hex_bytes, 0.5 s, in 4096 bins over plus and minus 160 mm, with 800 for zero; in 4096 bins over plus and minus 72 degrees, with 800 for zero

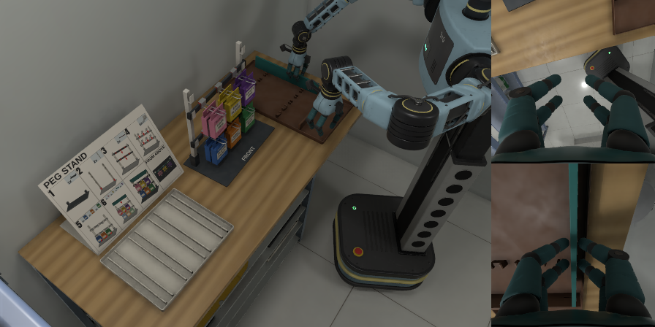R 224 1181 1462, 0 100 1, 59 -1 81, 12, tips 19 -13 131, 19 15 131, -19 14 131, -19 -14 131. L 241 936 919, -3 100 3, 77 1 64, 33, tips 19 25 131, 19 -25 131, -19 -25 131, -19 25 132. Base. Camera 2015, 0 77 63, 100 0 0

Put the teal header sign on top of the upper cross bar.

800800800800800800FFF80082E7EC8007D27F08007D57ED8008577F0800800800800800800B27800800800800800800800800800800800800800800800
